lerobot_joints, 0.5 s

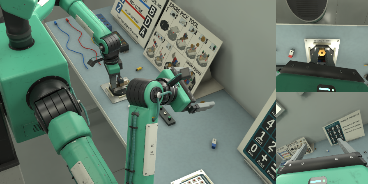R joints 11 65 45 138 80 -87 -135, 434 -425 1360, 90 18 -40, 4 -94 -34, 110. L joints 83 51 -108 126 -107 74 -112, 432 209 934, 0 0 -100, 16 99 0, 23. Torso joints 726. Base. Camera -122 -1189 2125, 33 69 -64, 89 -45 -2
{"right_j1.pos": 11.3, "right_j2.pos": 65.0, "right_j3.pos": 44.6, "right_j4.pos": 137.6, "right_j5.pos": 80.3, "right_j6.pos": -87.3, "right_j7.pos": -135.1, "right_grip.pos": 100, "left_j1.pos": 83.4, "left_j2.pos": 51.4, "left_j3.pos": -107.6, "left_j4.pos": 125.6, "left_j5.pos": -107.2, "left_j6.pos": 74.1, "left_j7.pos": -112.1, "left_grip.pos": 21, "t1.pos": 725.5, "forward.pos": 0.0, "left.pos": 0.0, "turn_left.pos": 0.0}

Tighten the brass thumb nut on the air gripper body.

{"right_j1.pos": 11.3, "right_j2.pos": 65.0, "right_j3.pos": 44.7, "right_j4.pos": 137.6, "right_j5.pos": 80.3, "right_j6.pos": -87.3, "right_j7.pos": -135.1, "right_grip.pos": 100, "left_j1.pos": 85.6, "left_j2.pos": 50.7, "left_j3.pos": -110.3, "left_j4.pos": 125.5, "left_j5.pos": -106.6, "left_j6.pos": 72.6, "left_j7.pos": -147.2, "left_grip.pos": 0, "t1.pos": 725.3, "forward.pos": 0.0, "left.pos": -0.1, "turn_left.pos": 0.0}
